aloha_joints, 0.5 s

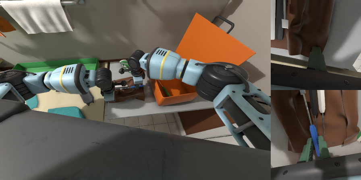R joints 106 -2 -98 65 85 -80 -41, 524 58 818, -1 -1 -100, 94 33 -1, 15. L joints 91 46 -87 118 67 -84 -1, 412 190 794, 1 0 -100, -96 -29 -1, 0. Torso joints 415. Base. Head 9 57. Camera 178 11 1308, 53 9 -84, 16 -99 0
[1.584, 0.805, -1.519, 2.052, 1.175, -1.475, -0.022, 0.00, 1.853, -0.039, -1.712, 1.136, 1.475, -1.391, -0.711, 0.14, 0.415, 0.000, 0.000, 0.000, 0.162, 0.999]

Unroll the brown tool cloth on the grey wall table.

[1.561, 0.806, -1.529, 2.134, 1.142, -1.493, 0.058, 0.00, 1.853, -0.040, -1.712, 1.136, 1.475, -1.391, -0.711, 0.08, 0.415, 0.000, 0.000, 0.000, 0.161, 0.999]
